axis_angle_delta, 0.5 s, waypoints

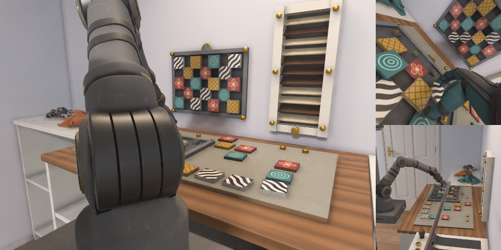R 515 321 68, 3 0 -100, 100 1 3, 63, tips 13 1 104, 18 76 105, 4 77 105. Base. Camera -126 -198 270, 82 54 -21, 55 -84 -1

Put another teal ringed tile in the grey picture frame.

position: 3.6 -21.7 0.0; rotation: -0.04 0.39 0.92 2.6; gripper: 6.6; thumb: 0.0 -0.2 0.0; index: 0.0 0.2 0.0; middle: 0.0 0.2 0.0
base: 0.0 0.0 0.0
